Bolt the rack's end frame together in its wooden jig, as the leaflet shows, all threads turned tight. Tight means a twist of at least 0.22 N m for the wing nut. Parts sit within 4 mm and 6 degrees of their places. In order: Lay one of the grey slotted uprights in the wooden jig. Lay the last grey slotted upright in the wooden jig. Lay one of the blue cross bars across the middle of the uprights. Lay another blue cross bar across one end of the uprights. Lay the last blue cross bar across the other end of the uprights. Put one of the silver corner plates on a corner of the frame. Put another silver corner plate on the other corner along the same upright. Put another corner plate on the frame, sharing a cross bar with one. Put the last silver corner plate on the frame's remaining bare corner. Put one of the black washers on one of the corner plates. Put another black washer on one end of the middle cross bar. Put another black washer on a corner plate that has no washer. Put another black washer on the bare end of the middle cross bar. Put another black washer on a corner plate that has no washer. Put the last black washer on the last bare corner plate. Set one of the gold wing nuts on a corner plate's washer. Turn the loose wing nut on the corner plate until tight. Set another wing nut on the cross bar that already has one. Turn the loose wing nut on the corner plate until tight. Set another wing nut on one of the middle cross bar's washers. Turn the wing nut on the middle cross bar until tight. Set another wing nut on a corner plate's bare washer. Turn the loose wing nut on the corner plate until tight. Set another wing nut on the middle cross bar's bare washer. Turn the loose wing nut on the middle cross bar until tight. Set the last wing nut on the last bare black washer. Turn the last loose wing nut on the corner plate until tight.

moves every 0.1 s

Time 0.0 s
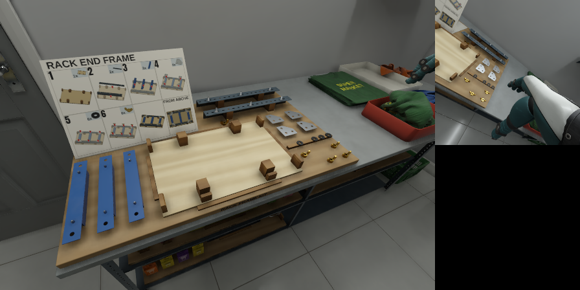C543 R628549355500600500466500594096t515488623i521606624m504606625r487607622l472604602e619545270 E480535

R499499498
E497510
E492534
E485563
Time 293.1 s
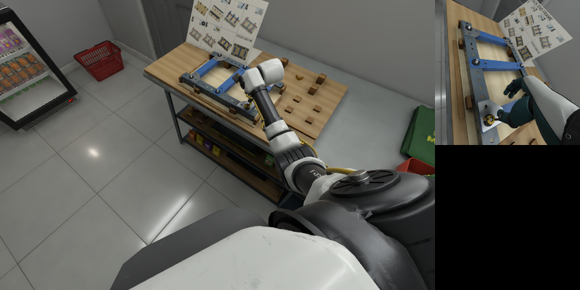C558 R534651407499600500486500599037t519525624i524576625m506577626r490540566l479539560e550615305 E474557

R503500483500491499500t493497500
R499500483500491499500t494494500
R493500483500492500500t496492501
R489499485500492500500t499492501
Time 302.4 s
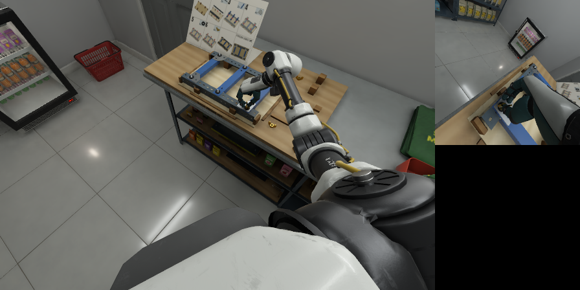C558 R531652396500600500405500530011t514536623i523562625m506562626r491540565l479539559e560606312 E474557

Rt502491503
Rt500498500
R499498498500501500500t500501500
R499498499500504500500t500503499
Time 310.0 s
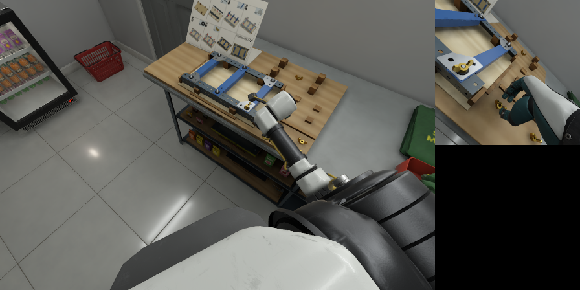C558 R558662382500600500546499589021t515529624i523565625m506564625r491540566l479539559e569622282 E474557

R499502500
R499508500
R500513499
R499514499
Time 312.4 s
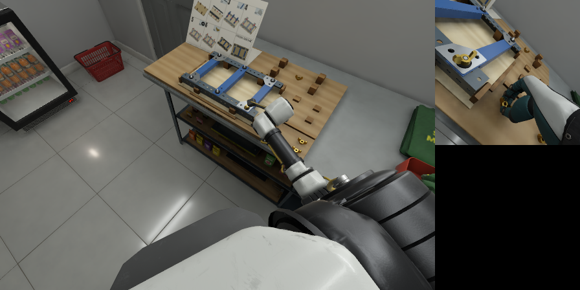C558 R558668382500600501546499589007t515534625i524558626m506556625r491540559l479540553e566623281 E474557

R499498499i498490497r500501498l500501498
R499495499
R499490500500501500500
R499483500t501516495i498490496r499501499l500501499
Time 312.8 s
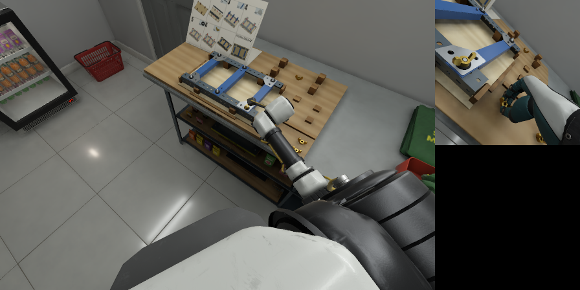C558 R558667382500600500546500589008t516534625i524558626m506556625r491541557l479541552e567623281 E474557

R499472500
R499460499
R497454500500503500500r500502499
R491458500500508500500
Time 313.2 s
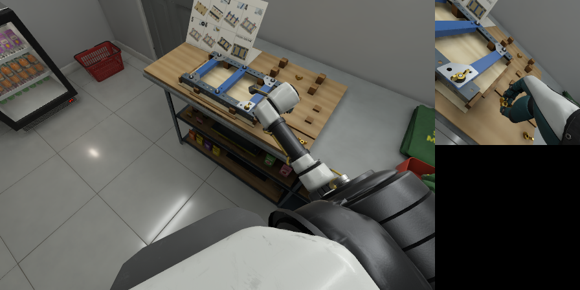C558 R557652382500600501549499587008t515534625i524557626m506556625r490542556l478541551e570620284 E474557

R487469501499512500500
R485483501499513500500
R488493501499510500500
R493498500
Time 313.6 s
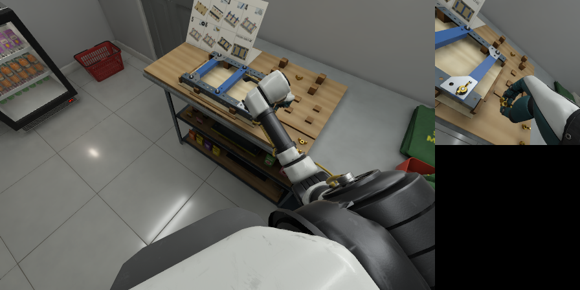C558 R553646382500600500562500579008t515534625i524557626m506556625r490543556l478541551e561622289 E474557

hold
hold
hold
hold
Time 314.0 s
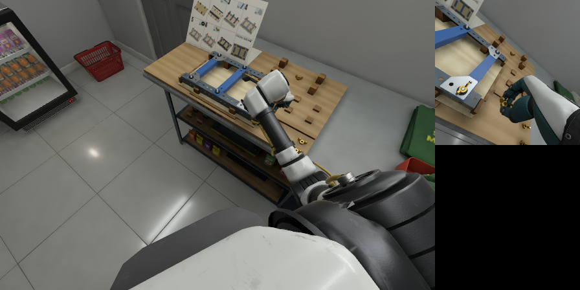C558 R552646383500600500562500579008t515534625i524557626m506556625r490543556l478541551e560622289 E474557

B502498500
B508493500
R499499500500501500500 B518486500
B527479500
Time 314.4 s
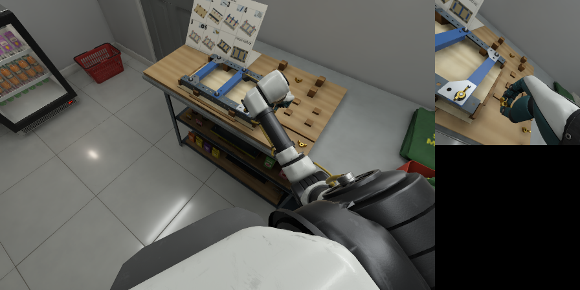C557 R553645384500600500562500579008t515534625i524557626m506556625r490543556l478541551e561622292 E474557

R500502506 B535473500
B541468500
B546464500
B548462500
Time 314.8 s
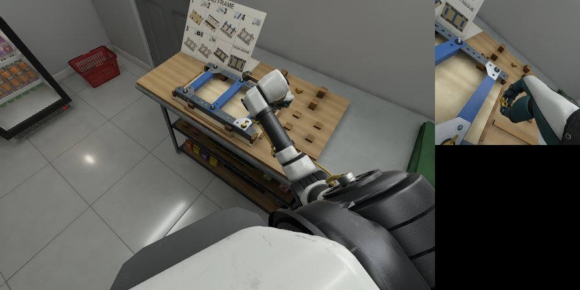C558 R553646383500600500562500578008t515534625i524557626m506556625r490543556l478541551e560622287 E474557

B547463500
B545465500
B541468500
B534473500
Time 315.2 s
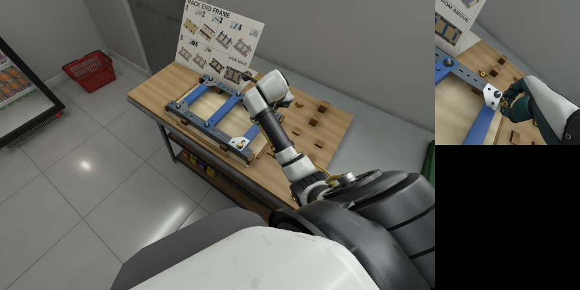C558 R552646382500600499562500578008t515534625i524557626m506556625r490543556l478541551e559622286 E474557

B527479500
B517486500
B508494500
hold
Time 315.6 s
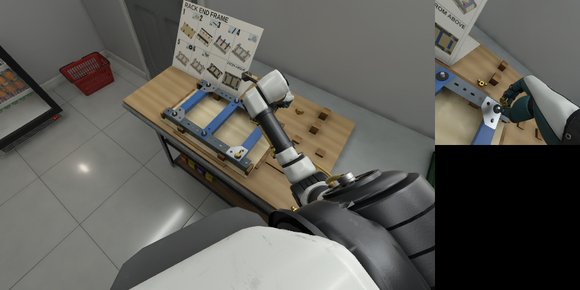C558 R552646381500600499562501578008t515534625i524557626m506556625r490543556l478541551e560622287 E474557

hold
hold
hold
hold
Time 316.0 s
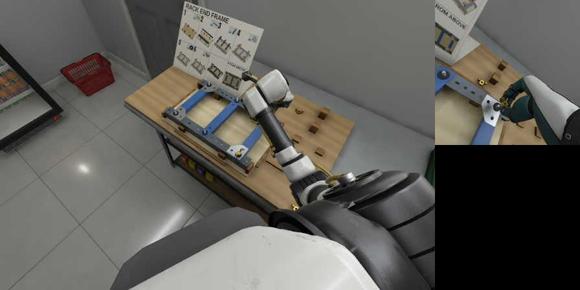C558 R553646383500600500562500578008t515534625i524557626m506556625r490543556l478541551e560622290 E474557

hold
hold
hold
R498505497
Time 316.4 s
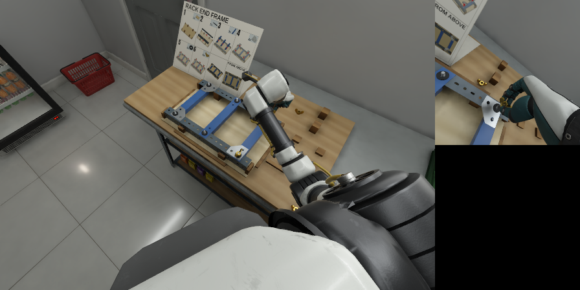C558 R552646383500600500562500578008t515534625i524557626m506556625r490543556l478541551e560622290 E474557

R498512496
R498512497t500516495m500494498
hold
hold
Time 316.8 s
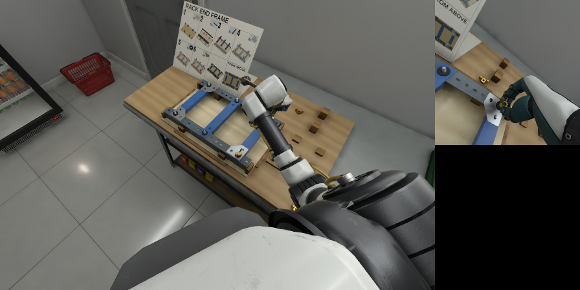C558 R552650382500600500562500578008t515534625i524557626m507556626r490543556l478541551e559623288 E474557

hold
hold
R500500499
R500501500
R500502500
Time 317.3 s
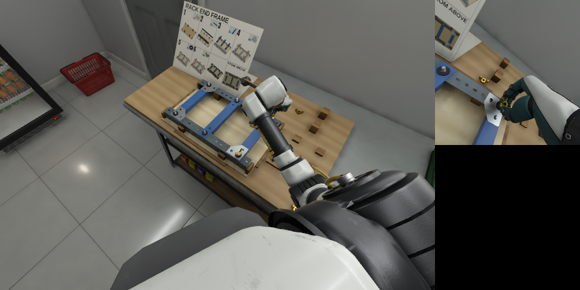C558 R552651382500600500562500578008t515534625i524557626m507557626r490543556l478541551e559623288 E474557

R500501499
R500501499
R500500499
R500500499
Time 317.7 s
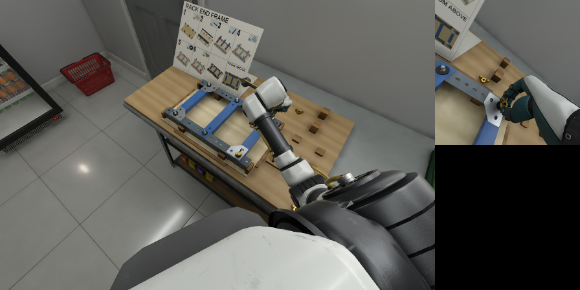C558 R552651382500600500562500578008t515534625i524557626m507557626r490543556l478541551e559623288 E474557

R499501499
R499502499
R499503499
hold
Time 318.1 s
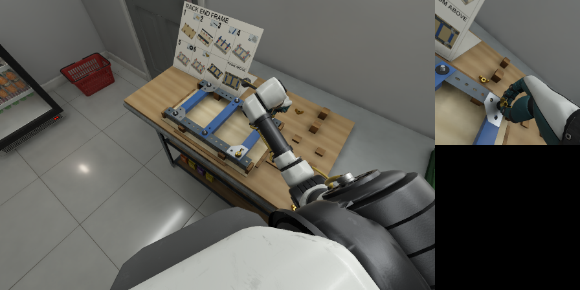C558 R553652382500600500562500578008t514534625i524557626m507556626r490543556l478541551e559623288 E474557

hold
R499498500t503516495m499493496
hold
R499499500
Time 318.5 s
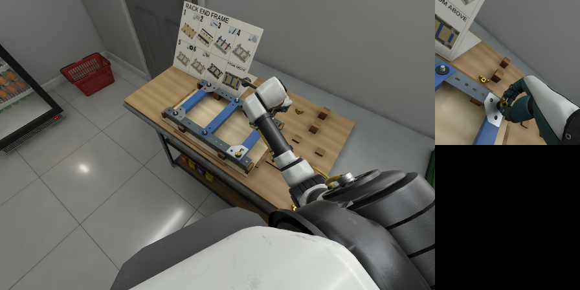C558 R553652382500600500562500578007t515534625i524557626m506556625r490543556l478541551e559623288 E474557

hold
hold
hold
R499497499
